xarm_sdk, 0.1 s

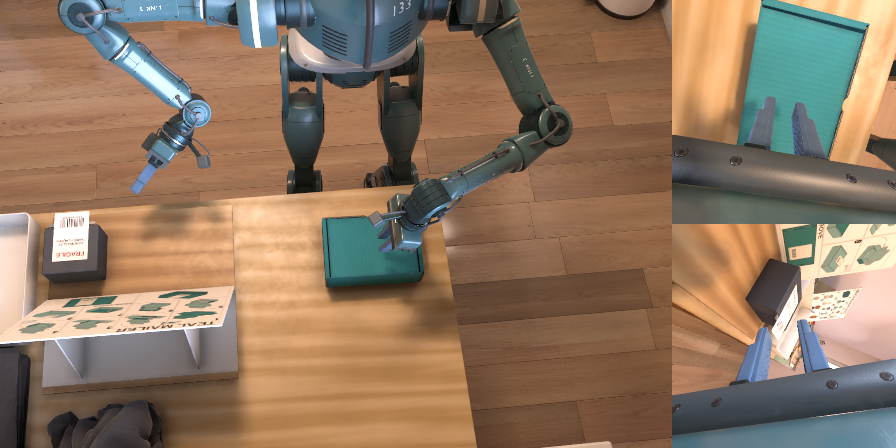R 301 -505 903, 62 -67 -41, 58 3 82, 30. L 467 21 893, 6 -35 -93, -100 1 -7, 20. Base. Camera 965 -155 2323, -36 5 -93, 8 100 2
right.set_servo_cartesian([300.6, -505.3, 903.1, 116.8, 23.8, 54.6])
right.set_gripper_position(231)
left.set_servo_cartesian([466.8, 21.0, 893.3, -175.6, -20.3, -92.2])
left.set_gripper_position(155)
base.move(0.0, 0.0, 0.0)

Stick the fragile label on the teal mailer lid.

right.set_servo_cartesian([290.8, -564.1, 898.6, 109.0, 14.3, 62.2])
left.set_servo_cartesian([465.9, 20.6, 893.4, -175.6, -20.2, -91.9])
left.set_gripper_position(0)
base.move(-0.1, -0.1, 0.0)
